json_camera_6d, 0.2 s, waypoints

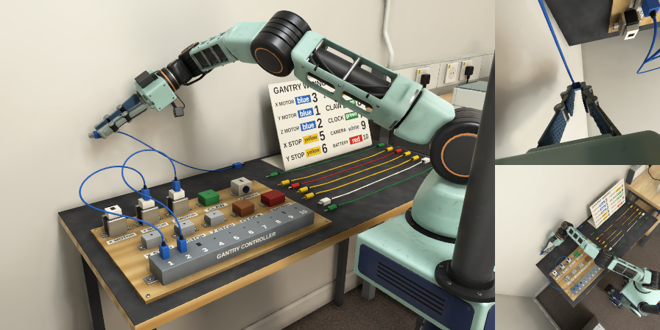R -347 -91 1042, -77 63 -13, 50 47 -73, 16. Base. Camera 514, -1 -93 -37
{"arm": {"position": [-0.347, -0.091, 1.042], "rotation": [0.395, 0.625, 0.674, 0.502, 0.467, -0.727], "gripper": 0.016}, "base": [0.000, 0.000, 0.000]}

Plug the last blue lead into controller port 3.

{"arm": {"position": [-0.275, -0.137, 1.021], "rotation": [0.074, 0.394, 0.916, 0.692, 0.641, -0.331], "gripper": 0.000}, "base": [0.000, 0.000, 0.000]}
